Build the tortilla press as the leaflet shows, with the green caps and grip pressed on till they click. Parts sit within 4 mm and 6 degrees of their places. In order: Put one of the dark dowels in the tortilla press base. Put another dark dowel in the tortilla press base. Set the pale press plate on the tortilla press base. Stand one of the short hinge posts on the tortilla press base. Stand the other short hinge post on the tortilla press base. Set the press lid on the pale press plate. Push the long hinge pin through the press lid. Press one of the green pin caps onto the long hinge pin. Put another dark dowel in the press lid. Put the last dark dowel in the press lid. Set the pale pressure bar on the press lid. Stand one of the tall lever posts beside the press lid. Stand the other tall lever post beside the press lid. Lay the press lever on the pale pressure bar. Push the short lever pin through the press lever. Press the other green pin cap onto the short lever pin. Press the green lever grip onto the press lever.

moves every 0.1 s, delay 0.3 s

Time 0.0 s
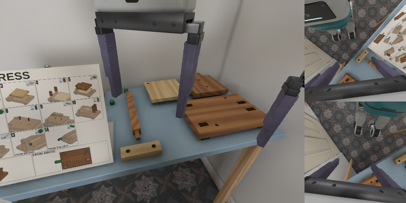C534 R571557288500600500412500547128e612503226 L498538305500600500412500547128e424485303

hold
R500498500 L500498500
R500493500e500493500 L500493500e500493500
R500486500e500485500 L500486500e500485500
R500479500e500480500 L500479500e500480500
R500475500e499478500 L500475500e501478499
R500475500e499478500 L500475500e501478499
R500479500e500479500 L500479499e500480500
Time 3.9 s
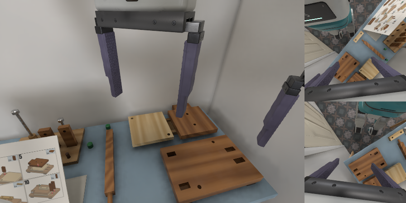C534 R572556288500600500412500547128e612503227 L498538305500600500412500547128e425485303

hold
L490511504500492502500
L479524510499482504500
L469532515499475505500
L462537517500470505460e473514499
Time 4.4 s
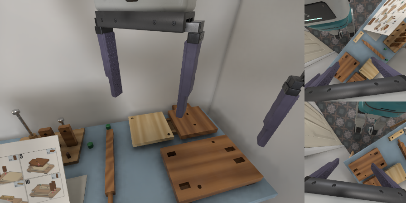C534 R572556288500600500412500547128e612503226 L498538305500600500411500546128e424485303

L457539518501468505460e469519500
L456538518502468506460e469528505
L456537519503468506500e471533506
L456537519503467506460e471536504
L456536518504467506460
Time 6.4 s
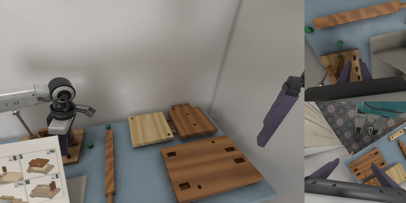C534 R572557288500600500412500547128e612503226 L416616337474596494521499402030e378541291

hold
hold
L500500500
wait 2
L500506500
L500512500
L500513500
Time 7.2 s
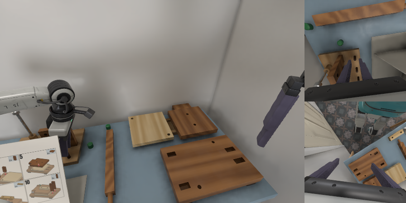C534 R572557288500600500412500547128e612503226 L416618337475597494523500403030e378542291

L500511501
L500507500
L500503500
L500501500
hold
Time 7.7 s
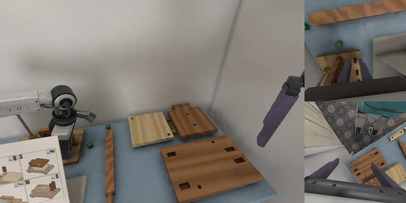C534 R572557288500600500412500547128e612503226 L416623337475597494523500403030e379541292

L500500500500500499470
hold
hold
hold
hold
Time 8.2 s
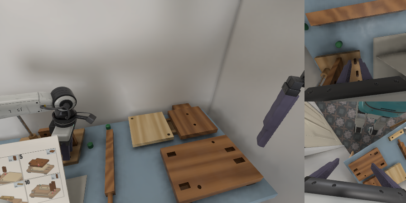C534 R572557288500600500412500547128e612503226 L416624337475597494523500403030e378542292

hold
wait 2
R503488488498501499500 L500491500
R507476475496502498500 L501482499501500501500
R513469465496504498500e502486475 L507480495502500503500
R520467460497506498500e502481463 L516484492502500505500
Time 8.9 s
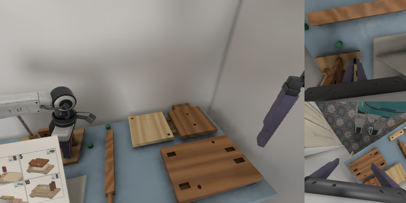C534 R572556288500600499412501547128e612503226 L416623337475597494523500403010e378542291

R526469457497510499500e501480454 L531487489502500505500
R531474456498514499500e501484450 L545490486502500505500
R535482457499517499500e506497451 L554493484501500504500e535479542
R537490457500519499500e511511454 L558495485501500502500e543482542
R536501456502518499500e515524454 L560497484e548483540
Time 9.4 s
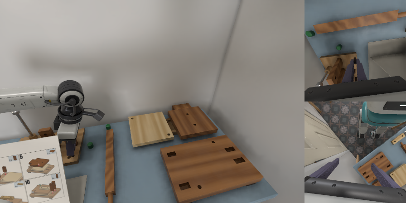C534 R582540267503600494419506558128e613495210 L426614333469595498523505403010e381539296

R532508456503514500500e513529452 L560497484500499500500e554484536
R520511462503508501500e507525457 L560497485500499500500e558487531
R507510471503502501500e502519466 L560498485e559490526
R500506482e500511479 L559498486e560493520
R499503491500499500500e500505491 L559498485
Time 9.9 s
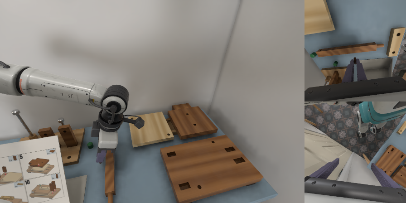C534 R600538243501600497440503580128e618502183 L457612324464593500523508403010e406528318

Re500501497 L560498485e560495508
R501500500500500500500 L560498485e560495503
L560498486499500498500e557498498
L560499486
L560500486499500497500
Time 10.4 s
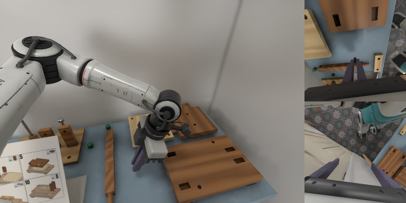C534 R600541236500600500440500580128e619508172 L490610316464593499523508403010e440524327

L560500486499500496500
L559502487499500496500
L556504489499500495500
L542507494498500495500
L527509498498500495500
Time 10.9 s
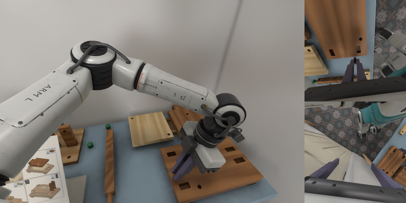C534 R600540237501600500440500580128e619508173 L523610307468595497523505403010e471526323

L514507501
R499500500 L506503501500500498500
L502501501
hold
hold
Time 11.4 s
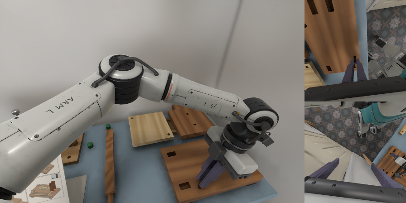C534 R600540237501600500440500580128e619508172 L540613305474596494524501403010e485531318

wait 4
L499501500499501500500
hold
L500501500
L500502500
L499505500
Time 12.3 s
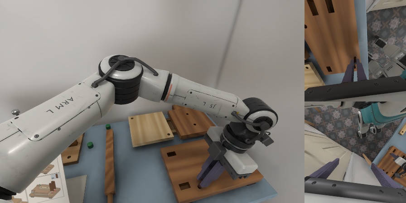C534 R600540237500600500440500580128e619508173 L540613305474596494523500403010e485531318

L499508500
L500510500500500499500
L500512500
L499513500
L499515500
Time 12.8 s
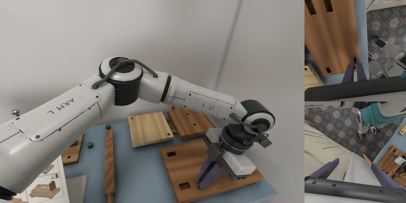C534 R600540237500600500440500580128e619508173 L540615305474596494523500403010e485532318

L499515500
L499515500
hold
hold
hold
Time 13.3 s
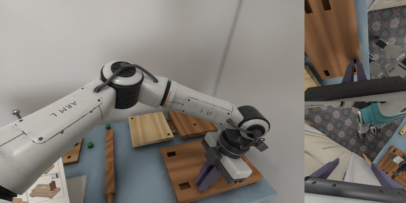C534 R600540237501600500440500580128e619508173 L540620305475597494523500403010e485535318

hold
hold
L500505500
L500501500500501500512
hold
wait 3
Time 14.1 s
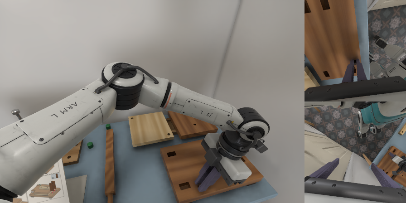C534 R600540237500600500440500580128e619508172 L540620305475597494522500403010e485535318

hold
L500490501500499500500
L498479501500499500508
L492476502
L482480503
L465483507e467482513
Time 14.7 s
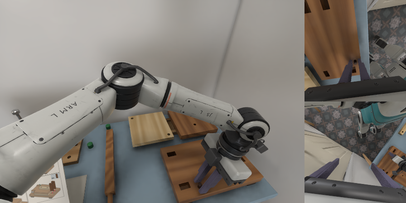C534 R600540237500600500440500580128e618508172 L540619305475597494523500403022e485534318

L450486510499501500500
L442490511497506498500
L439493511494513497500
L439494512493520495500
L439496511492524494500
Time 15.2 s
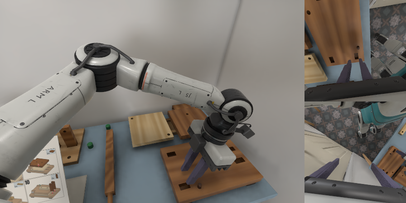C534 R600541237500600500440500580128e618508172 L525609308476597494522500402030e469526324

L438498511491527493500
L438499512491528492500
L438500512492528491500e427510475
L439500511493528491500
L439501511493529491500
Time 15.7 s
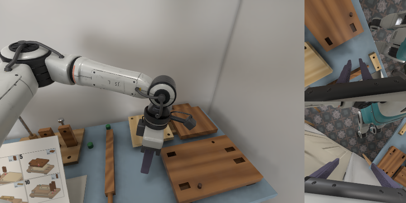C534 R600541237500600500440500580128e619508172 L492606314484598489484487402030e429527326

L438502511494529491500
L438503512495528490500
L438503512495528490500
L438504512496528490500
L438505512497526490500
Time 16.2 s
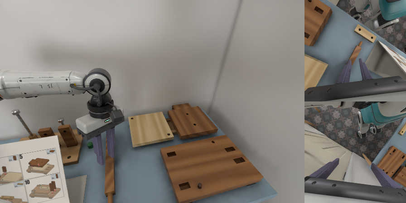C534 R600541237500600500440500580128e619508172 L459606321495598482434483426030e392535308

L438506512498523491500
L438508512499519492500
L438512512500512496500e492508478
L441515512e495506487
L456517509500501501500e498503494
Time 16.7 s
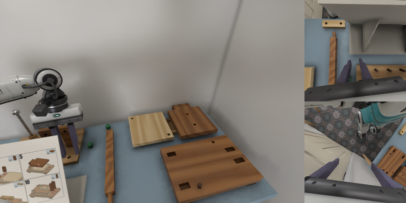C534 R600541237500600500440500580128e619508172 L426608327505597476406497467030e375542285

L472518506e499501497
L485513504
L493506502
L497502501
hold
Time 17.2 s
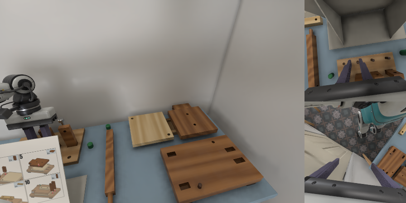C534 R600541237500600500440500580128e619508172 L400616332507596475403501477030e372544278

hold
hold
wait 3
L501506500
L501512501
L500513501
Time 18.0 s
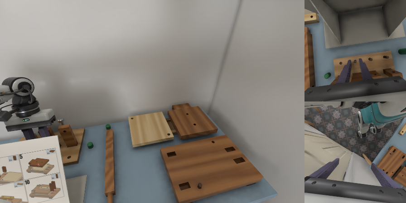C534 R600541237500600500440500580128e619508173 L398617333506597475403500477030e372544278

L501511501
L501507500
L500504500
hold
hold
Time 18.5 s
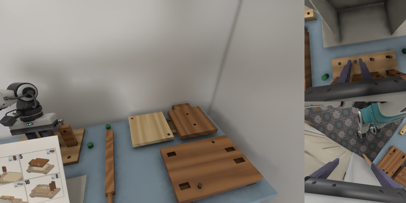C534 R600541237500600500440500580128e619508173 L399623333506597475403500477030e373544279

L500500500500500500470
hold
hold
hold
hold
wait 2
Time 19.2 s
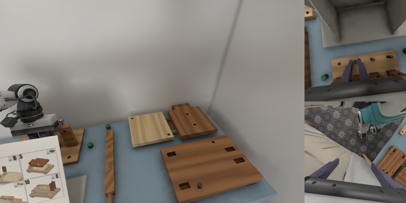C534 R600541237500600500440500580128e619508172 L399623333506597475403500477011e373544280

hold
L500490500
L502481501
L508480502501499502500
L518484504502499504500
L534487507502499505500
L548489509502497504500
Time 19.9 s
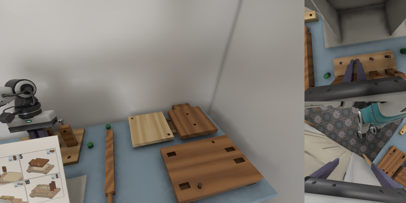C534 R600541237500600500440500580128e619508173 L399618333506597475403500477010e373544279

L556492509503490504500
L560495510505482503500
L561496510505478502500
L561497509505477501500
L562497509505477501500e525489530
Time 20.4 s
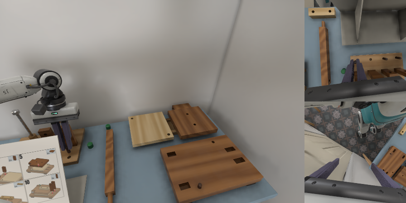C534 R600541237501600500440500580128e619508172 L423612337499598481406492466010e377541289

L562497509505477500500e529487532
L561497509505477499500
L561498508504476499500
L562498508504476498500
L562498508504477497500
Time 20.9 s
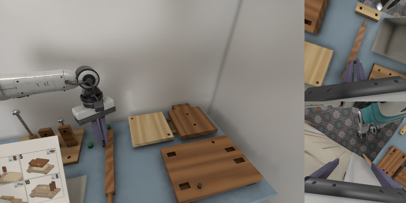C534 R600541237501600500440500580128e619508173 L456611342502600490429495430010e390536306

L562498507504478497500
L562497507503478497500e546493521
L561498507502478496500e547491517
L561498507502478496500e549495514
L562499507502479495500e550500511
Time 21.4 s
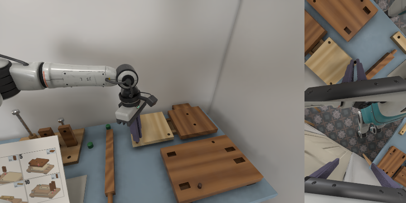C534 R600540237501600500440500580128e619508173 L490609346507600499465502406010e412532321

L562499506502480495500e549500507
L561499506502481495500e549499503
L562499506501482494500
L562500506500485495500
L562501506500490495500
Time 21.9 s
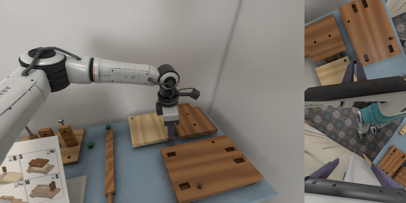C534 R600541237501600500440500580128e619508172 L524609349513599506504505400010e440530328

L560503505500495495500
L555505504500498495500
L540508504499500496500
L525510503499501496500
L512507503
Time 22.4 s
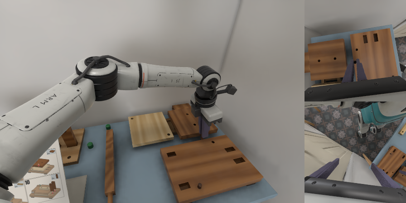C534 R600541237501600500440500580128e619508172 L558610350520598508524503403010e470534325

L505504502500500498500
hold
hold
hold
hold
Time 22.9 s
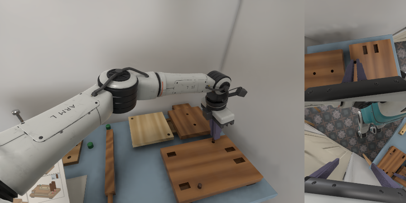C534 R600541237501600500440500580128e619508172 L568613351525597506523500403010e482539320

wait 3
L500500499
L500501498
L500502499
L500504500
L500507500
L500508499
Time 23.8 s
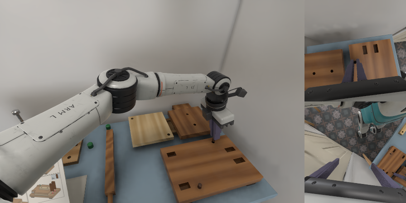C534 R600541237500600500440500580128e619508172 L568613351525597506524500403010e481539320

L500509499
L499511500
L499513500
L499515500499501501500
L498516499
